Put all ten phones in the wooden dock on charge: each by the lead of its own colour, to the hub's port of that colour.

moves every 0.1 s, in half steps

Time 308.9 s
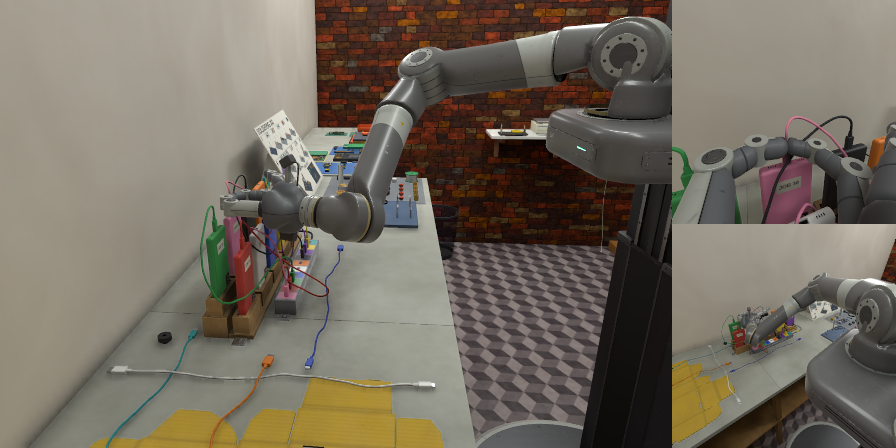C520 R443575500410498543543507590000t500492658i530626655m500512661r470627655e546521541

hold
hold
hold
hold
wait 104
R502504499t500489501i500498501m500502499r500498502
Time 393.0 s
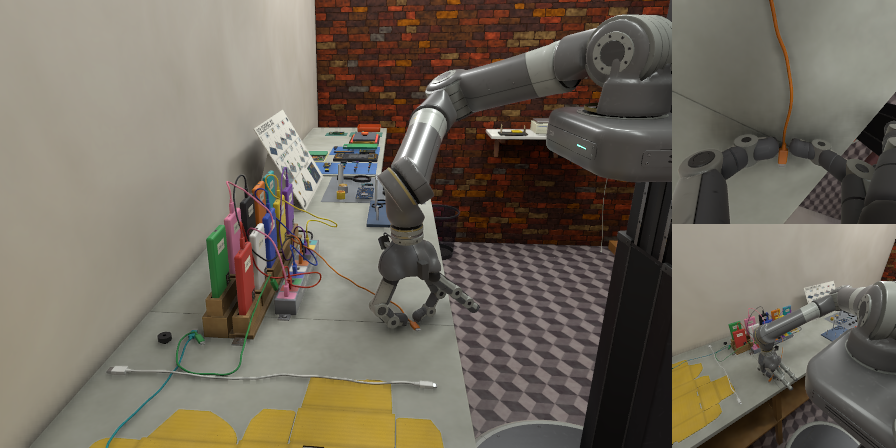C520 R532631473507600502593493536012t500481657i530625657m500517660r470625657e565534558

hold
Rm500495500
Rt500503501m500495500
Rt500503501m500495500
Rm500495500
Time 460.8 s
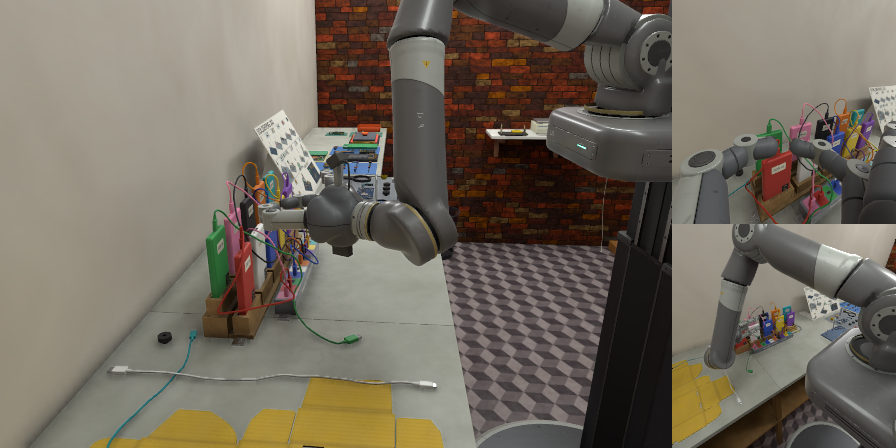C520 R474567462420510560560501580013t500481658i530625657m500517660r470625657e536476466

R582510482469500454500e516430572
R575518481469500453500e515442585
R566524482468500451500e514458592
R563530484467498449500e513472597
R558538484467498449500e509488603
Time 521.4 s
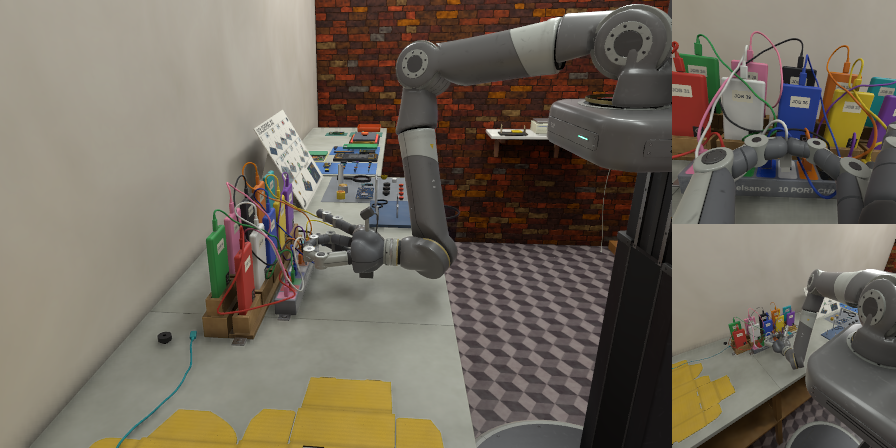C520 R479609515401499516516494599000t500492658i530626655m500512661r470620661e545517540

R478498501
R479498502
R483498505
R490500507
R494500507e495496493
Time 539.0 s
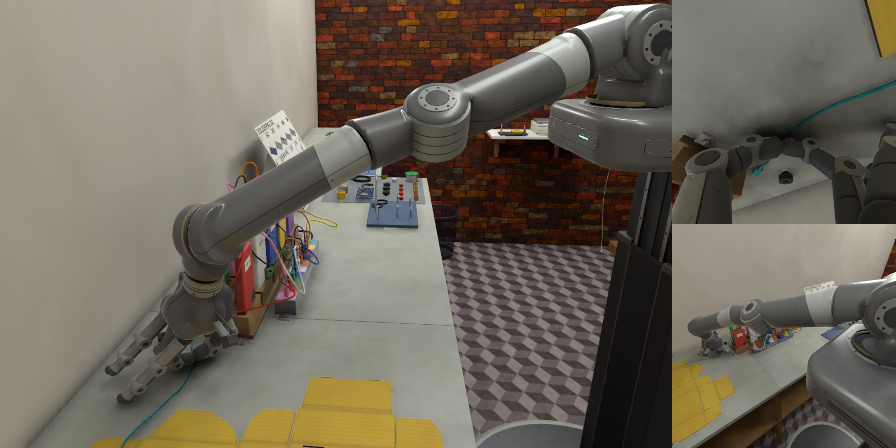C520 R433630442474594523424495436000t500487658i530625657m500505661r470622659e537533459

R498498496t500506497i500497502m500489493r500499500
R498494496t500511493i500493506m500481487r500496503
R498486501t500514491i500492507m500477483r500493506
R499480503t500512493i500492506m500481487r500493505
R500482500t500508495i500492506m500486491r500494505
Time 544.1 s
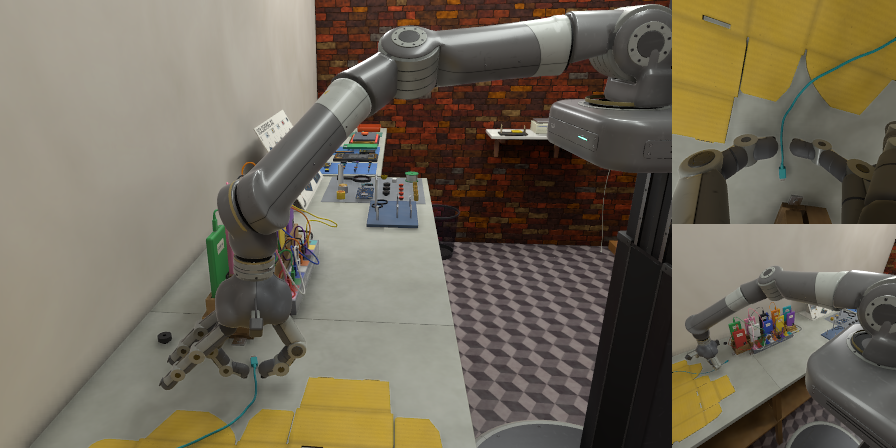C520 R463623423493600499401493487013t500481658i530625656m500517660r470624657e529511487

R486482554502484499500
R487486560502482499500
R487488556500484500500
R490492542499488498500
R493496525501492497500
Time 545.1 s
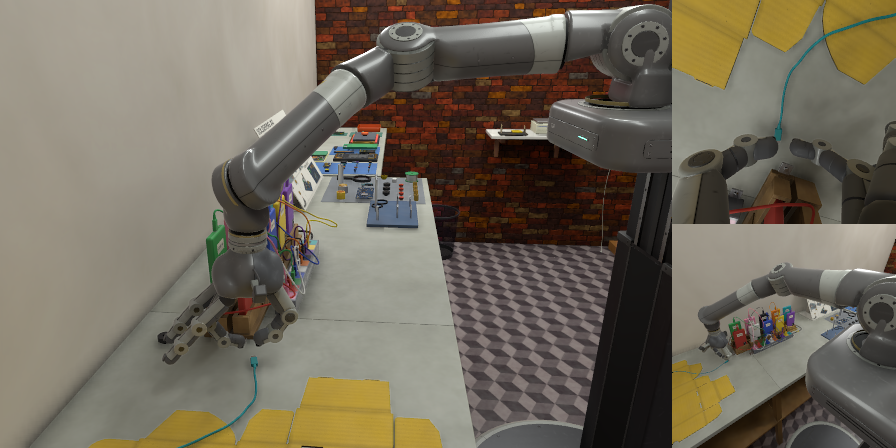C520 R459620437494600499404494472013t500481658i530625656m500517660r470625657e529509499

R507524495499502503500
R508536494499504503500
R507540495499504503500
R505536496
R502528499
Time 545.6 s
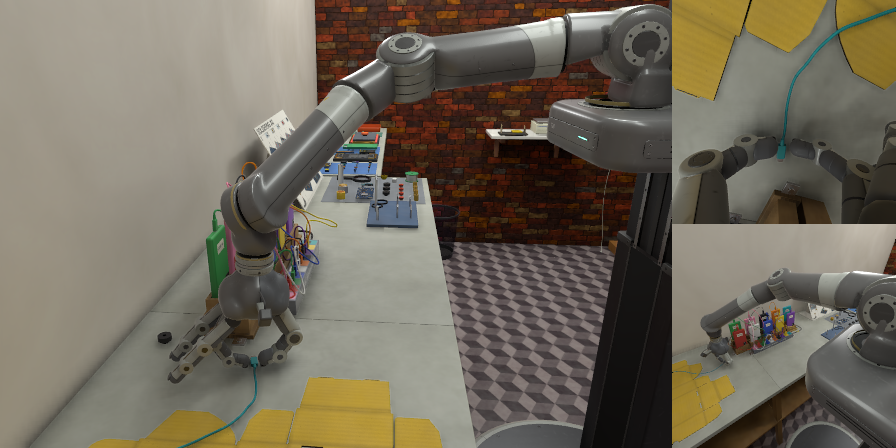C520 R461629436493600498404493474013t500481658i530625656m500517660r470625657e530514497

R502518499
R500512500
hold
Rt500500501
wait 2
Rt500504501m500495500
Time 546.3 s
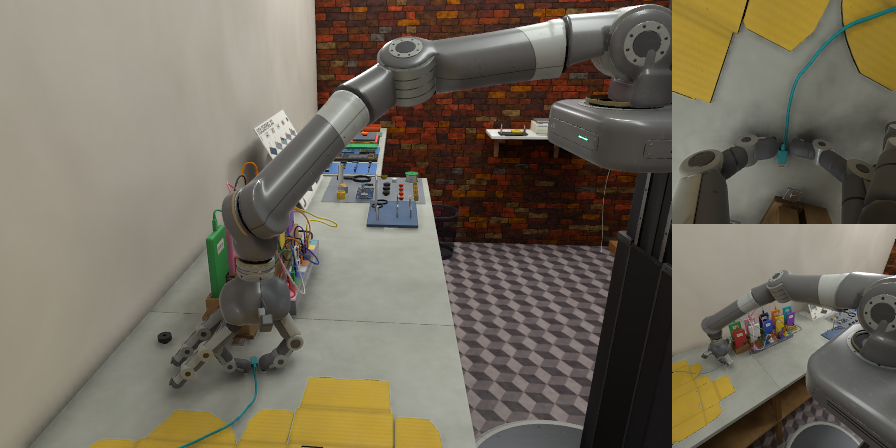C520 R461631436493600498404493474012t500481657i530625656m500517660r470625657e530515496

hold
Rt500504501
Rt500503501m500495500
R500504500t500503501m500495500
Rt500503501
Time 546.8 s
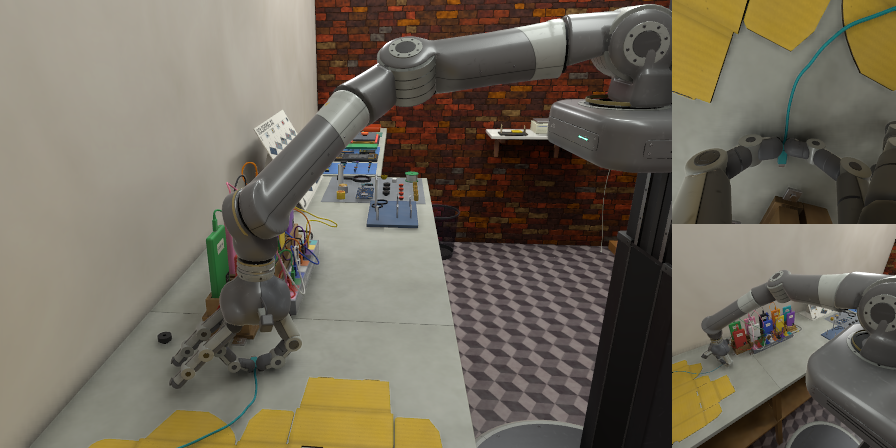C520 R461631436493600498404493474000t500486657i530625656m500510660r470625657e530515496

Rt500503501m500495500
R497504499t500499501m500499500
Rt500502499i500497503m500495497r500498502
Rt500503498i500494505m500494496r500497503
Rt500503499m500494497r500496504
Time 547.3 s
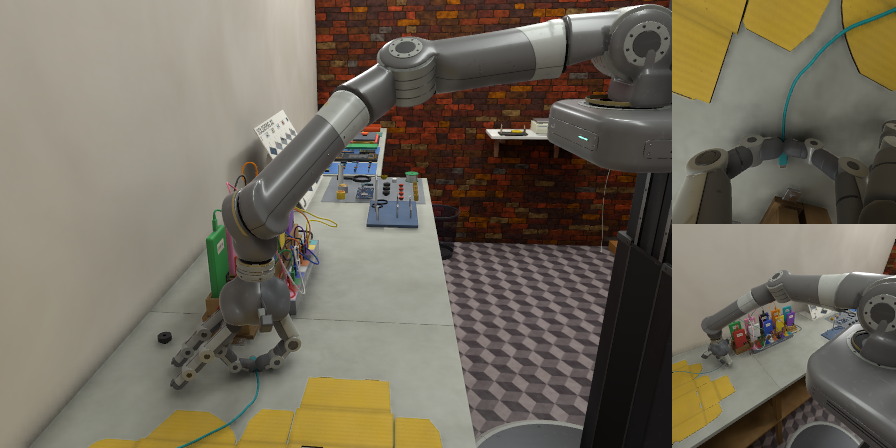C520 R461631436493600498404493474000t500487657i530622660m500508660r470623658e530515496

Rr500495504
Rt500503499i500495504m500493497r500493506
Rt500504498i500495504m500493496r500493505
Ri500494504m500492496r500494505
hold
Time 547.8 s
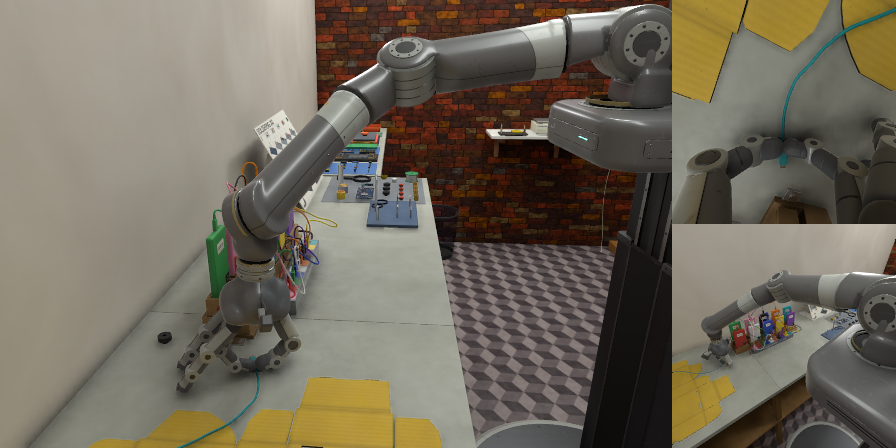C520 R461631436493600498404492474000t500487657i530614666m500508660r470614665e530515496

Rt500505498i500496503m500491495r500496503
R500500500t500506497i500497502m500490494
R500494500
R500484500i500497502m500488493r500498501
R500474500t500507496i500497502r500497502
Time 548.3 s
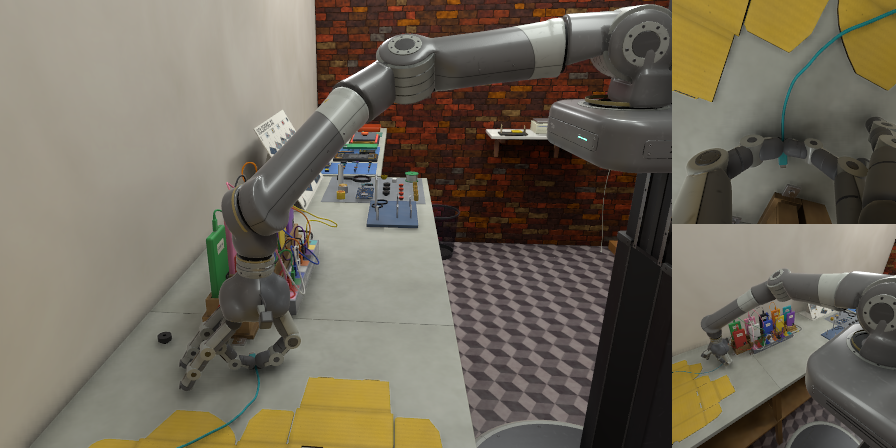C520 R461629436492600498404492474000t500487657i530610668m500508660r470610668e530514497

R500472500i500497502m500487492r500497502
R500478500t500508496i500497502m500486492r500496502
R498484501
Rt500509495i500497502m500485490r500497502
Rt500510494i500497502m500484489r500497502
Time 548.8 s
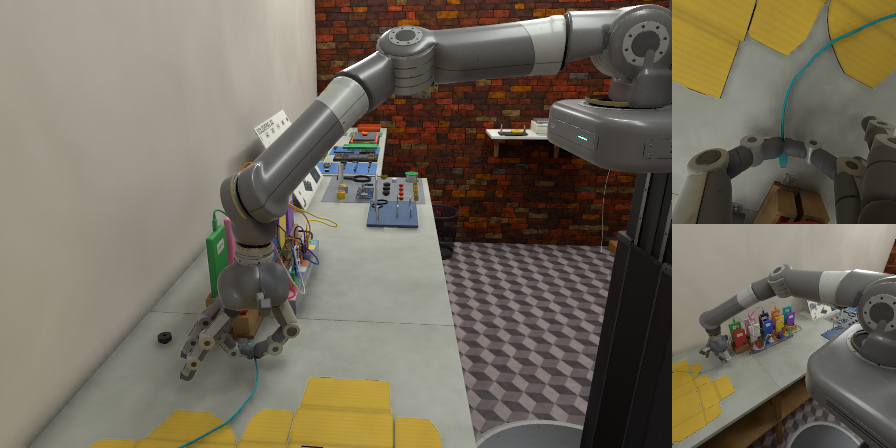C520 R461624436492600498404492474000t500487658i530606671m500507660r470606671e529511498

Rt500511494i500496502m500483489r500497502
hold
Ri500513491m500482488r500513492
Ri500513492r500513492
Ri500513492r500513491
Ri500512491r500507494
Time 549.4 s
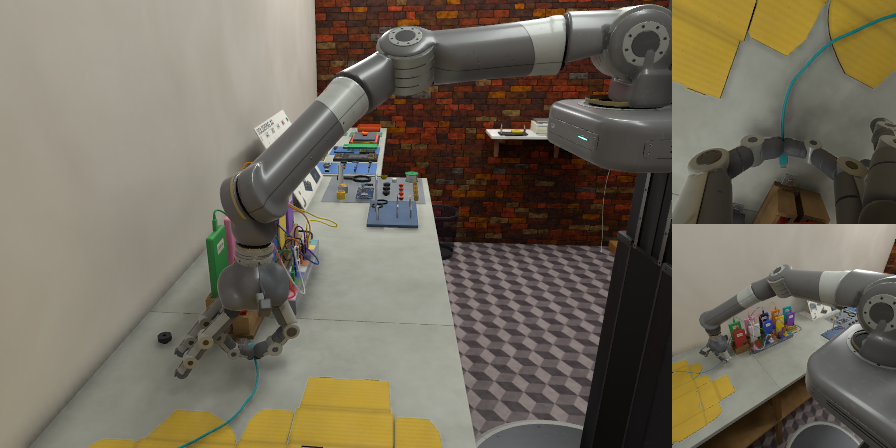C520 R461624436493600498404492474000t500488658i530616665m500508661r470616664e530511498

Ri500510491r500505496
Ri500506494r500505496
Ri500504496
hold
hold
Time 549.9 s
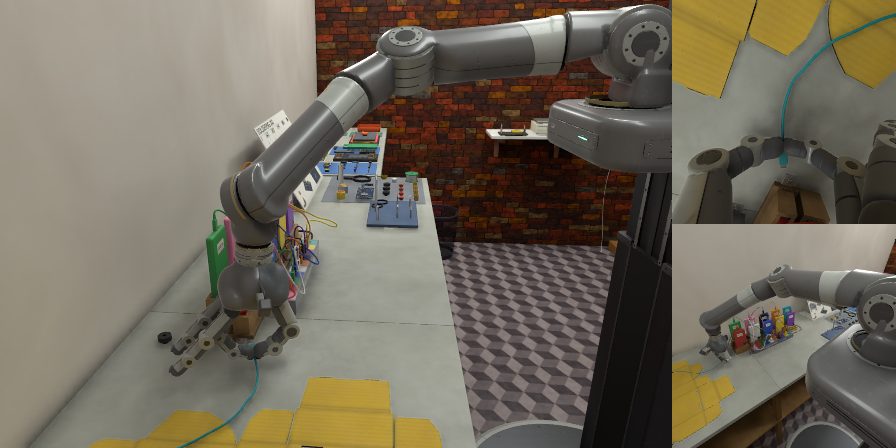C520 R461624436493600498404492474000t500488658i530622659m500508661r470621661e530511498

hold
R502494499
R501488497500502500500
R503474492498504501500
R504462485497506503500
R507444475495508504500
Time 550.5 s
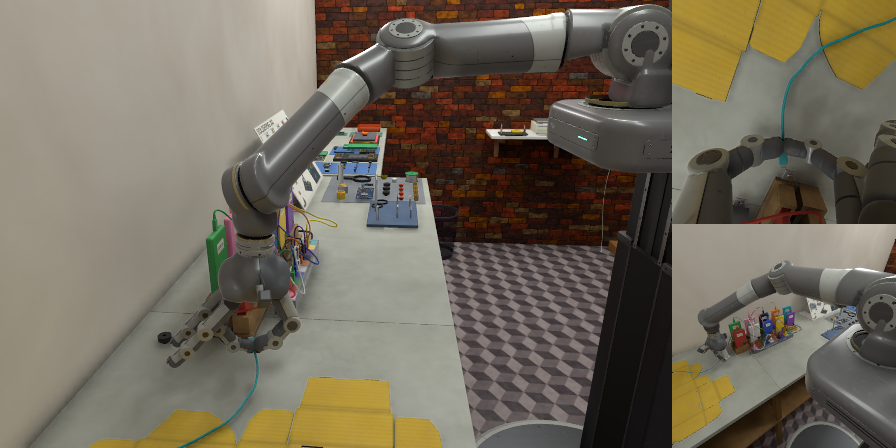C520 R461619434491600497403491477000t500488658i530623659m500508661r470621661e529506499

R510432467493510505500
R513416460490514507500
R514404452488518507500e507434512
R516396447488520507500e509432507
R519392442487520510500
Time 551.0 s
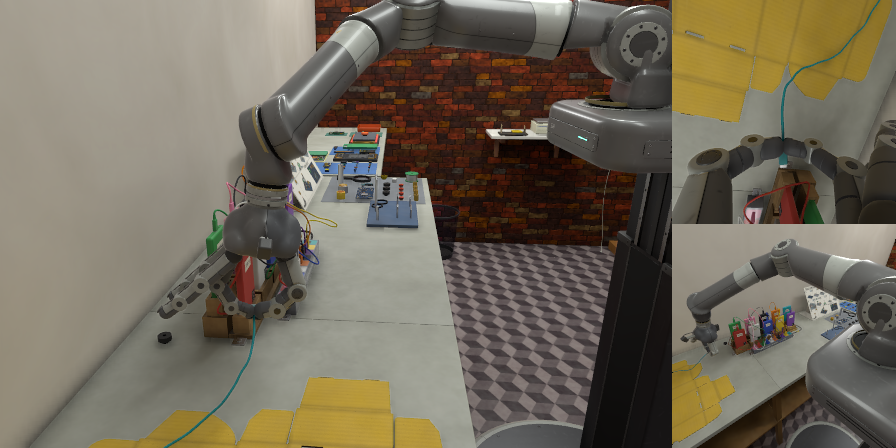C520 R465595422483598490402482493000t500488658i530623659m500508661r470621661e531489502

R518392440487520510500
R518390440486520508500
R519392442486520508500
R519392442487522510500
R519392444489522509500
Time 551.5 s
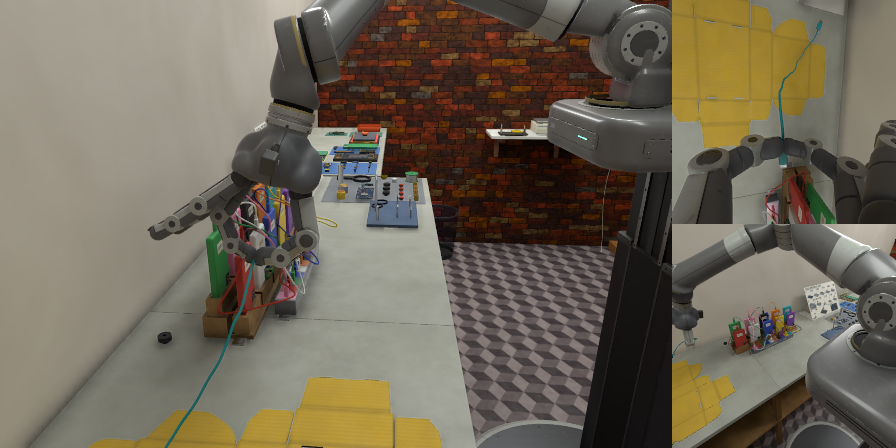C520 R470565406470594482405473516000t500488658i530623659m500508661r470621661e537466498

R522394445489520509500
R526404460490520507500e533438486
R531412480491520504500
R540424502493520503500
R546434521496520500500
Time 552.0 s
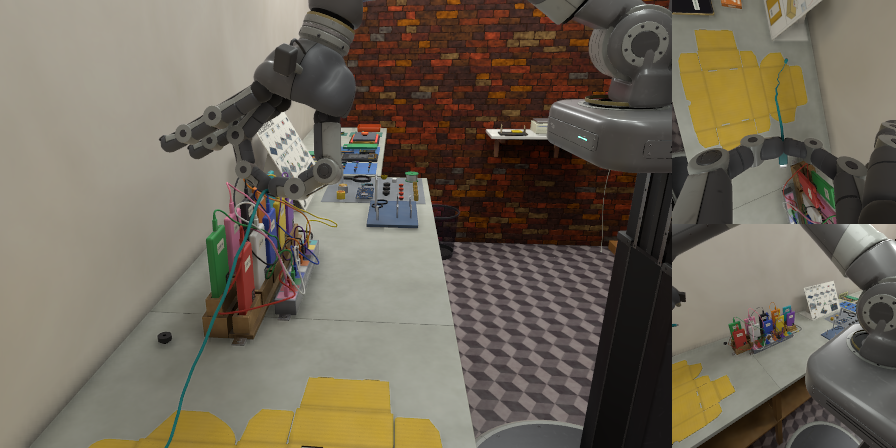C520 R478539398461590481412470537000t500488658i530623659m500508661r470621661e548447495

R556448543498520496500
R561460565501520493500
R569468584504520489500
R574474595506520489500
R574476596506518489500
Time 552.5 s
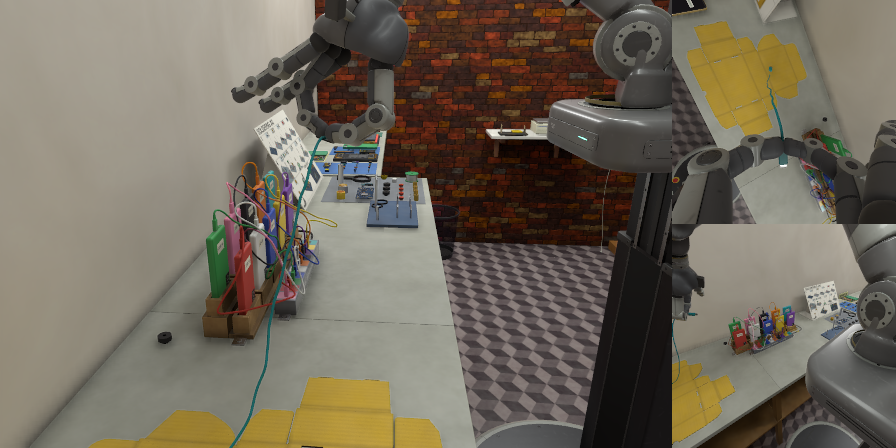C520 R495528416462592489420473554000t500488658i530623659m500508661r470621661e567429504

R572478597505518487500e582456548
R566480591505518487500e577466541
R559482581504516489500e573470534
R557484576504514489500e561482541
R558484575506514489500e538504564
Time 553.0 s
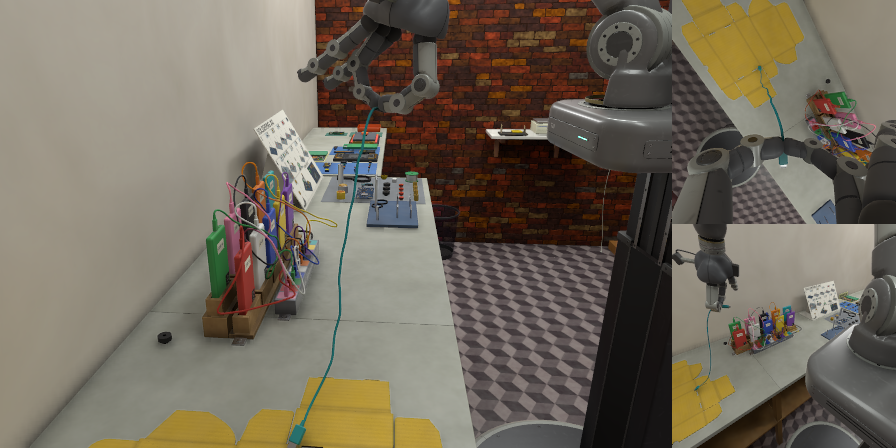C520 R514523440469595498428478565000t500488658i530623659m500508661r470621661e589419515

R557482578504516489500e522526586
R561480587503518488500e517544606
R567478595505518487500e519558614
R568480601507518486500e539548596
R564486603507518486500e563524566
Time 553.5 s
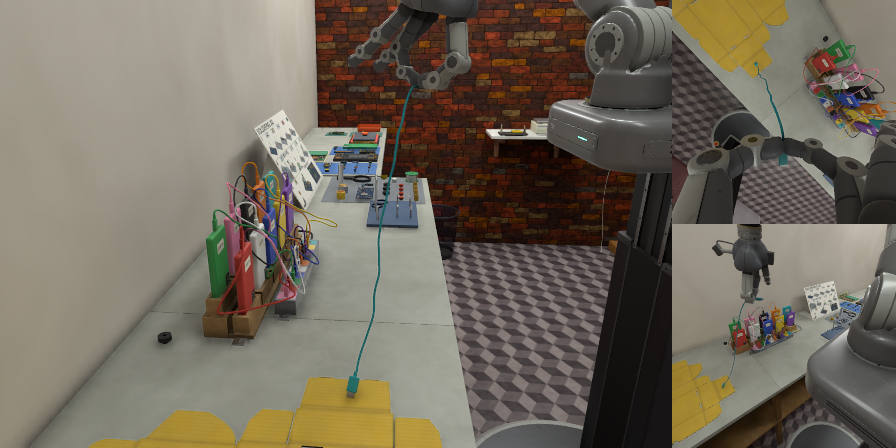C520 R532517464479598506438482576000t500488658i530623659m500508661r470621661e598430542

R560494603509518485500e574512546
R554502605511518484500
R546512611513518484500
R538520614514516481500
R534526614514516481500
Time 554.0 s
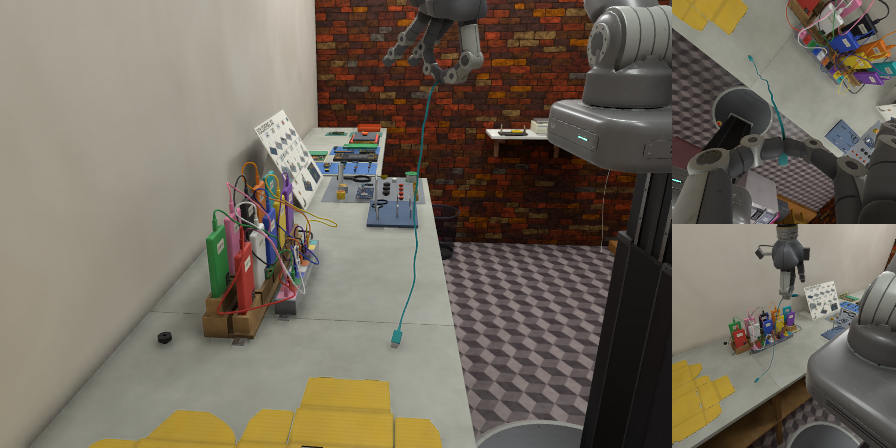C520 R546519494493598517449482584000t500488658i530623659m500508661r470621661e617434553

R528532616516514482500
R526536620516514482500
R525536618516514482500
R525536618516514482500e515504504
R525536618516514482500e508506508
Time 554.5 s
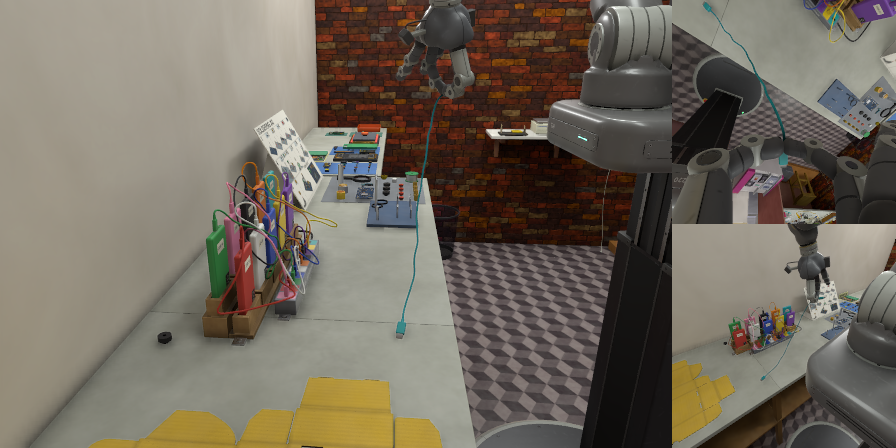C520 R554529526513595529459478588000t500488658i530623659m500508661r470621661e626436556

R526538620516514482500e502498499
R526538622517514484500e497498497
R526538620517514484500e490508507
R526538620517514484500e483520516
R524538620517514484500e481526521
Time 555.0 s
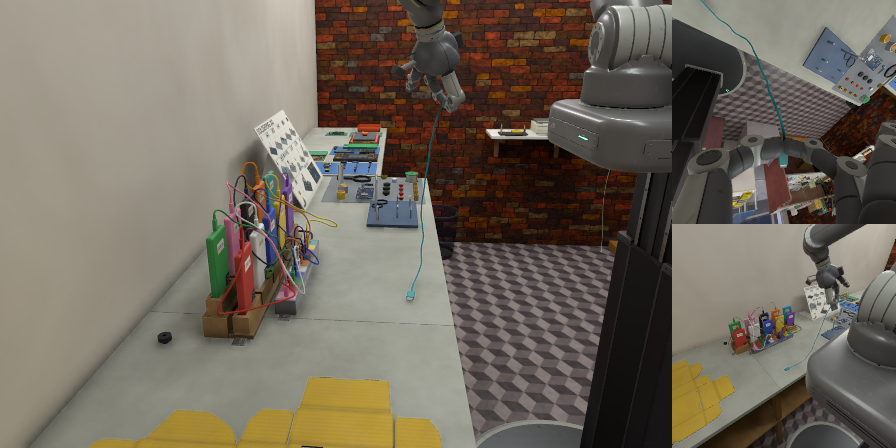C520 R562539559533586539468472590000t500488658i530623659m500508661r470621661e625438558

R524538616517514484500e478530525
R523534603515512485500e478530525
R520530592512508486500e480530524
R515524576510506489500e485526520
R513520560509506492500e487524516
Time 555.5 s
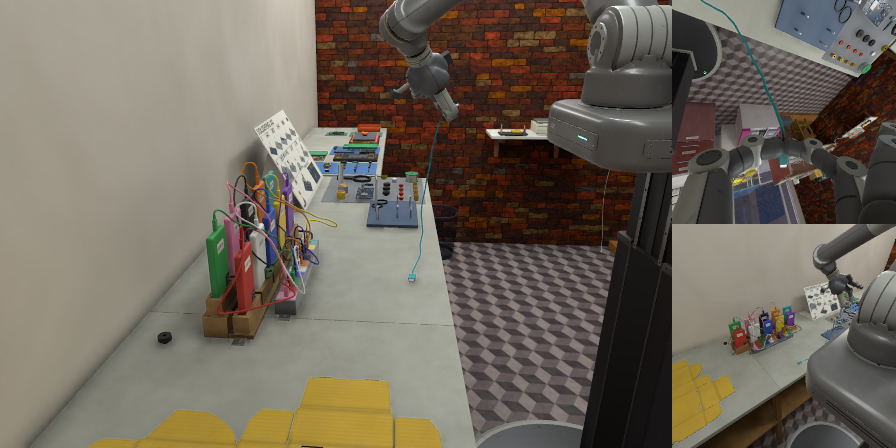C520 R568547585548576544474465590000t500488658i530623659m500508661r470621661e620445564

R509516542507504495500
R505510526503502497500
R504504514
hold
hold
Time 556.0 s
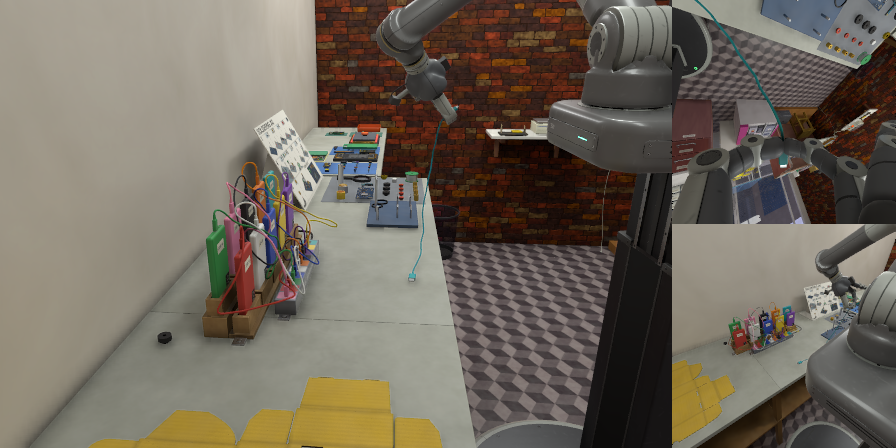C520 R570549592552573544475463590000t500488658i530623659m500508661r470621661e618448566

hold
hold
hold
R498502501503504503500
R496504502506508508500
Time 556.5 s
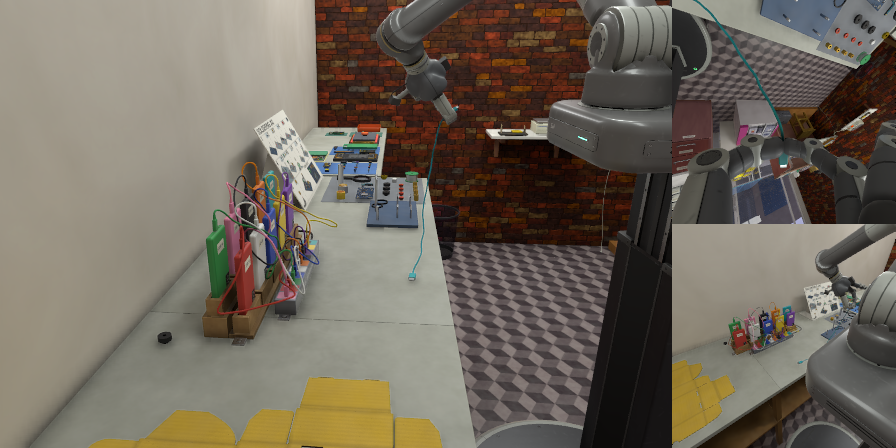C520 R569549592552573545476462589000t500488658i530623659m500508661r470621661e618448566

R494504502508514514500
R495506504511520521500
R492510508517528530500e518496501
R491512508520536535500e520498500
R488514507522540541500e523494497
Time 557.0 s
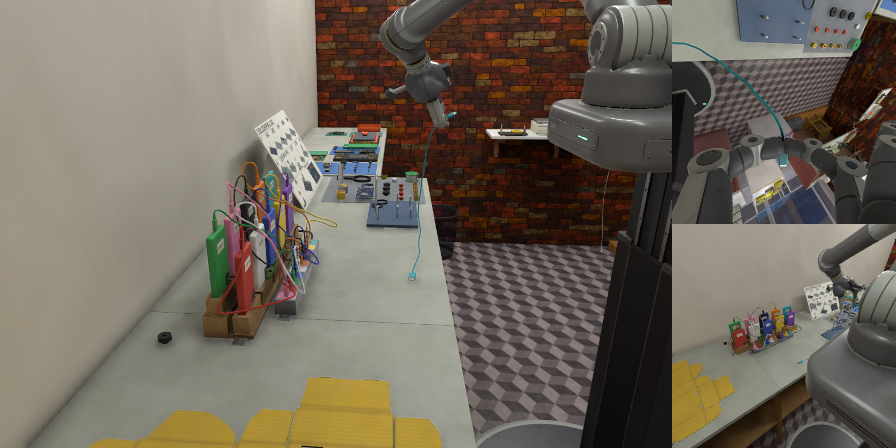C520 R567552593544578544507448585000t500488658i530623659m500508661r470621661e621447565

R488514507523542544500e523490492
R488514507526542545500e521488493
R489514509526544545500e519490494
R487516510524544546500e515490494
R487516510524542546500e509492492
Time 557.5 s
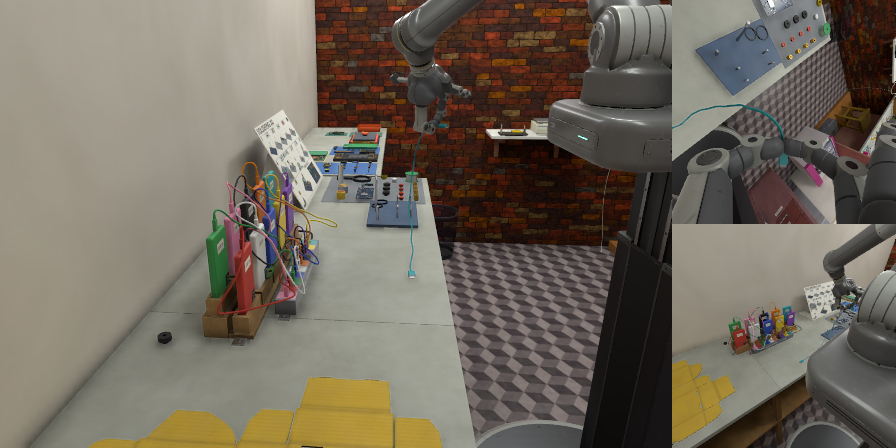C520 R563556596529583548562446557000t500488658i530623659m500508661r470621661e626444563

R488516507526542545500e506492493
R487516506525544544500e498494494
R486516508523544544500e491496495
R486518508526542545500e488498498
R483516505526538545500e483502501
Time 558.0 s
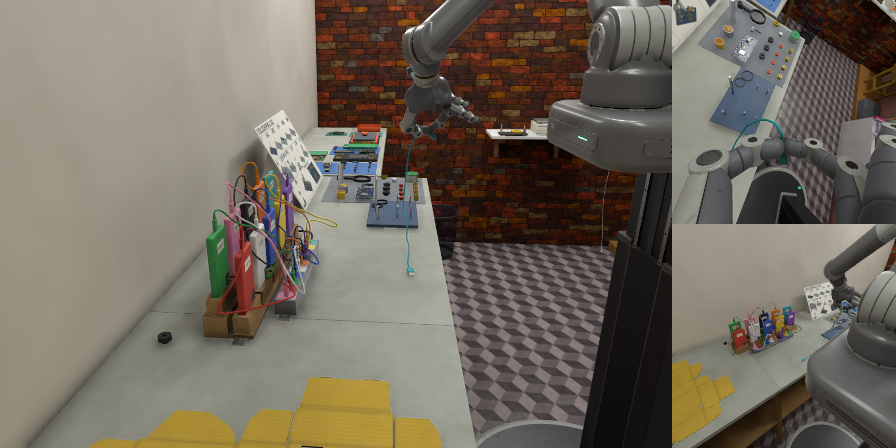C520 R559561599516579559595472512000t500488658i530623659m500508661r470621661e624443562

R476514500523532544500e477506503
R461512495524518540500e473512509
R445512489525502537500e470522515
R429508483525484533500e471530519
R415506476526468530500e472540525
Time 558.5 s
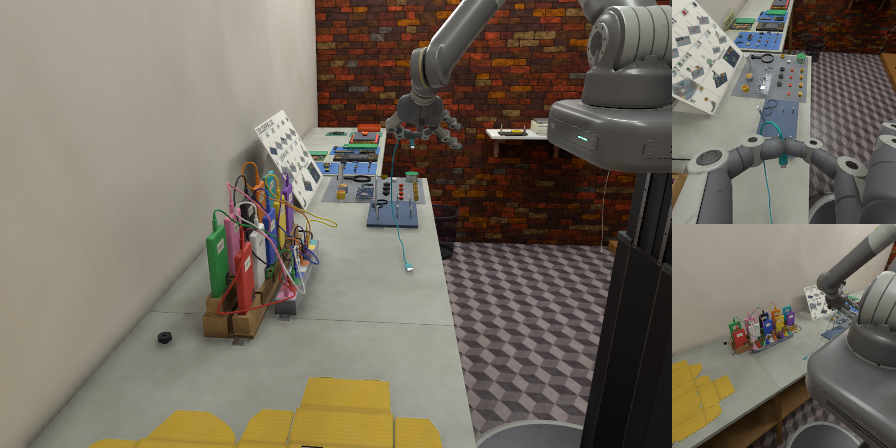C520 R546564597494567574600508500000t500488658i530623658m500508661r470621661e617448565

R404504470527456528500e475552533
R394502465530446524500e478564536
R392502466531444521500e482570534
R392502466529444522500e480566528
R393502468529444522500e452538510
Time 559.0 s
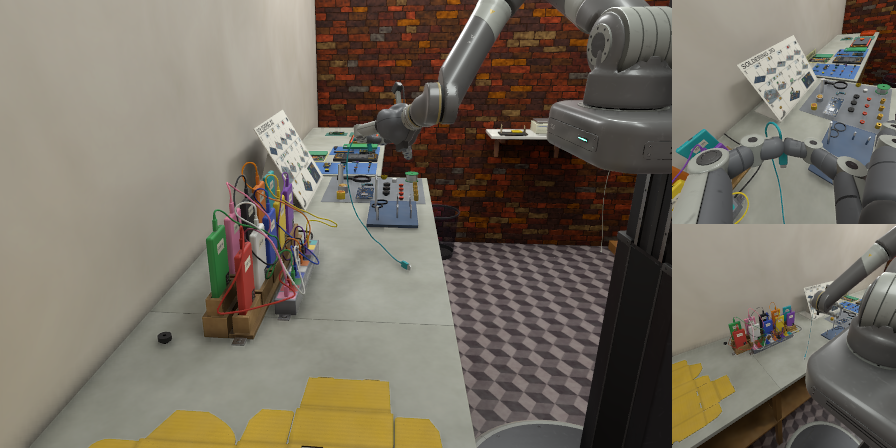C520 R516564588445540574584523549000t500488658i530623658m500508661r470621661e610464573

R393504470529444522500e438526498
R391504471528444520500e449538502
R395504473528444520500e457548507
R396504477528448520500e453548503
R394506481525452518500
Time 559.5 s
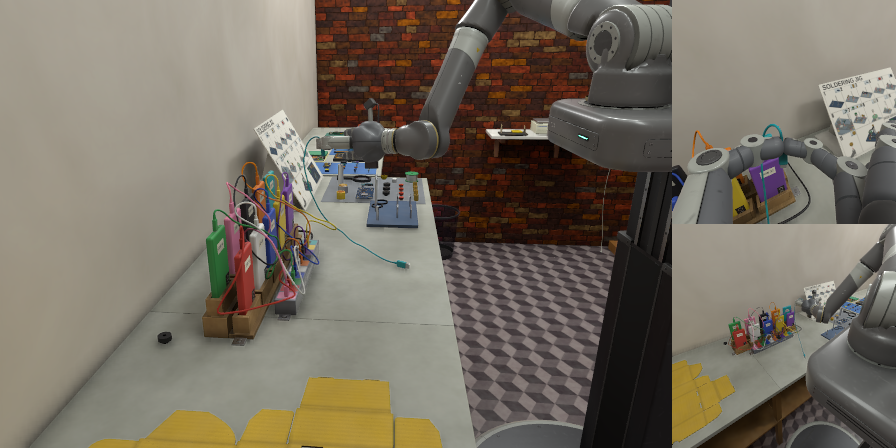C520 R486565580410509542543518589000t500488658i530623658m500508661r470621661e594475574

R396506486521460513500
R404506494516470511500
R415508500509482507500
R427510503508490503500
R444510507
